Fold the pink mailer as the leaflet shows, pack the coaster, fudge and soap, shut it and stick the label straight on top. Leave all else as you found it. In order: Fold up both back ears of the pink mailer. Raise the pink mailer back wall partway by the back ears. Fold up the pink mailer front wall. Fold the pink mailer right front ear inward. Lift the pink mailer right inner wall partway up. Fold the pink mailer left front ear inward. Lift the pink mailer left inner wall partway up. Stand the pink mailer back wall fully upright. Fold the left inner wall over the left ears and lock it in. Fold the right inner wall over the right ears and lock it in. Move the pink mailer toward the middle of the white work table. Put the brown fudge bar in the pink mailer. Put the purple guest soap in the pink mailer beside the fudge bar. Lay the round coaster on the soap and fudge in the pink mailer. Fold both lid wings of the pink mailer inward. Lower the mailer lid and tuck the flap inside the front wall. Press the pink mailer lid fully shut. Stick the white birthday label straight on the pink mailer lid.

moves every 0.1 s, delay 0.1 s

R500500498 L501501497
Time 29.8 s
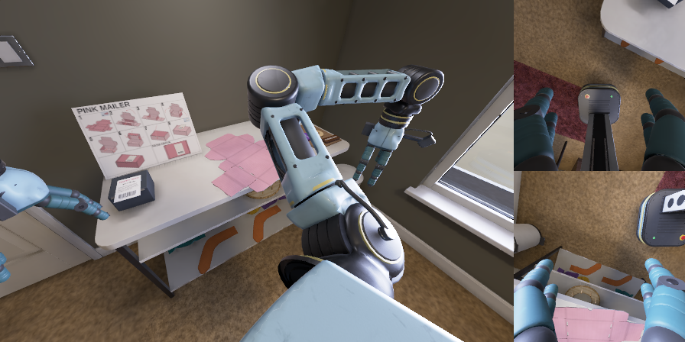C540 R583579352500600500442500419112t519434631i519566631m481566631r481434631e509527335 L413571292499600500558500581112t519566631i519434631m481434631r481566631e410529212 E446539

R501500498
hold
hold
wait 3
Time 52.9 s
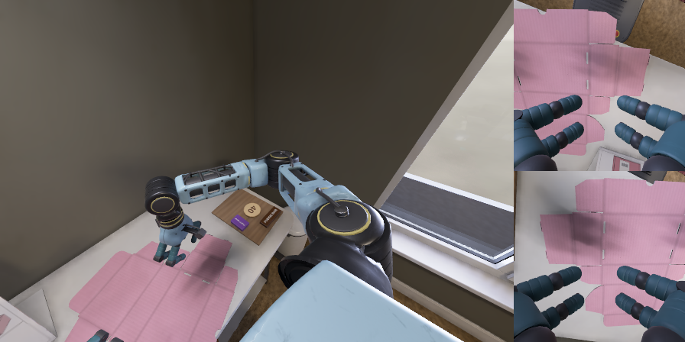C539 R447628315498600493471493404036t519474611i519526611m481527611r481474611e519576347 L427628250502600507471507405036t519526610i519474610m481474610r481526610e398571176 E446539

E539511
E573521
E606531
E629537
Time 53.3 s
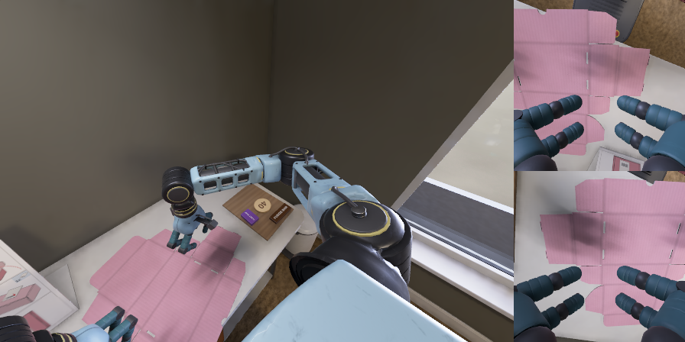C541 R458627321497600493460493409036t519474611i519526611m481527611r481474611e533576344 L430627260503600506459507409036t519526610i519474610m481474610r481526610e391571190 E453541

E638540
E631538
E610532
E577523
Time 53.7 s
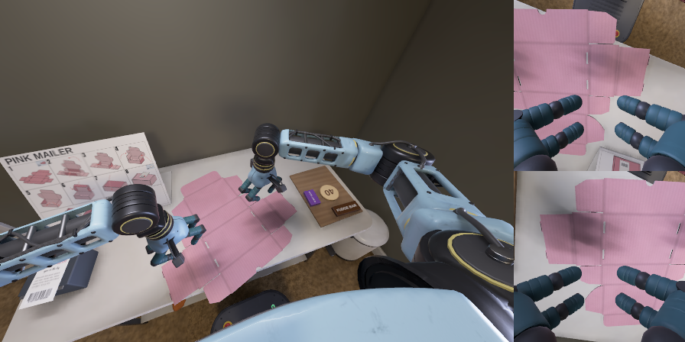C550 R511625333494600496418493443036t519474611i519526611m481527611r481474611e587573313 L455625295506600504418507444036t519526610i519474610m481474610r481526610e385568255 E485550

hold
hold
hold
hold
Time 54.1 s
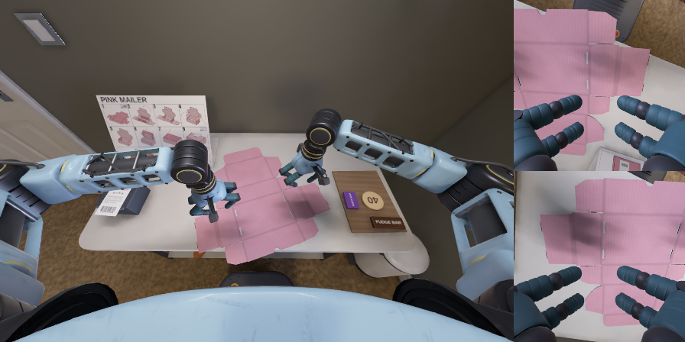C555 R536623328493600498406493466036t519474611i519526611m481527611r481474611e605572289 L472624306507600502406507467036t519526610i519474610m481474610r481526610e395567286 E500555

hold
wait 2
R498506498500502499500t500498501i500502501m500501501r500498501 L503506500500502501500t500502502i500498502m500498502r500502502
R496513496500503499500t500495504i500504504m500504504r500495504 L507513501500503501500t500504504i500495504m500495504r500505504
R495519495501504498500 L510518501500504501500t500504504
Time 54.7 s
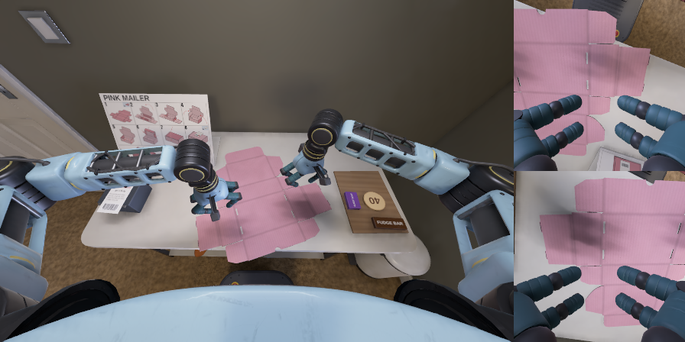C555 R536624328494600498405493468038t519473611i519527611m481527611r481474611e605572288 L473625306506600502405506469037t519527611i519473611m481473611r481527611e396567287 E500555

R495520495501505498500t500495504i500506505m500506505r500494505 L510519502500504501500t500506504i500493505m500494505r500506505
R495519496501505498500t500495504i500506504m500506504r500494504 L510519501500505502500t500506504i500494504m500494504r500506504
R495519495500505499500t500493506i500508507m500508507r500492507 L510519501500505502500t500507506i500492507m500492507r500508507
R495519495500504499500t500494505i500506505m500506505 L510519501500505502500t500506505
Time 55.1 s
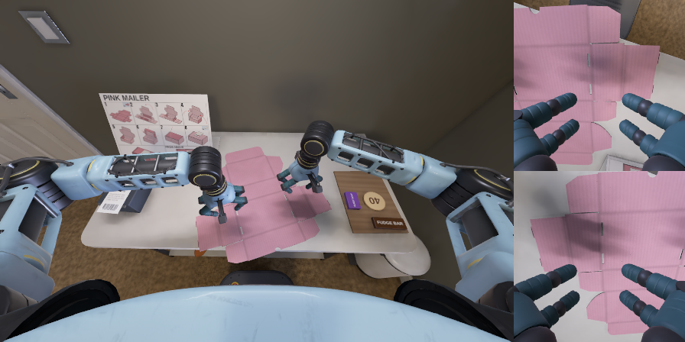C555 R535631326496600499404496473051t519467617i519533617m481533617r481467616e603575288 L477631307504600501404504474051t519534617i519467617m481467616r481533617e400570289 E500555

R495519495501505499500t500495505i500506507m500506507r500494507 L510519501500504501500t500504505i500494507m500494507r500506507
R494519496501505498500t500496506i500504506m500504506r500496506 L511519501500504501500t500504506i500496506m500496506r500504506
R494519495501505498500t500496507i500505508m500505508r500495508 L510520501500504501500t500504507i500496508m500495508r500504508
R495519496501505498500t500496509i500504508m500504508r500496508 L509519501500505502500t500502508i500496508m500496508r500504508
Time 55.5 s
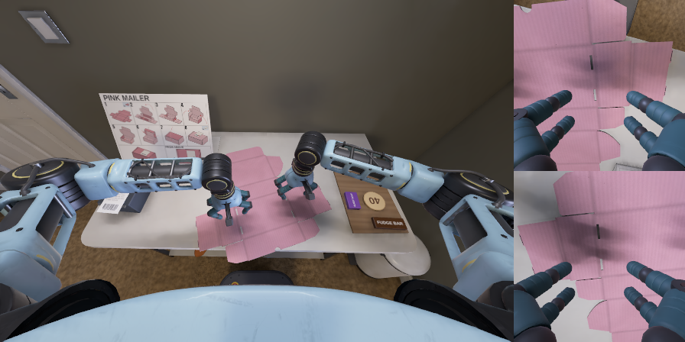C555 R533638325498600499402498479065t519460624i519540624m481540624r481460624e601578288 L481638308502600500402502479064t519540624i519459624m481460624r481541624e404573292 E500555

R496519496501504498500t500495506i500505506m500505506r500495506 L508519501500505502500t500505506i500495506m500495506r500505506
R496522496501503499500 L508521501500504501500
R496524496500503499500t500495501i500505501m500505501r500495501 L507524501500503501500t500506501i500495501m500495501r500505501
R498528497 L504528500
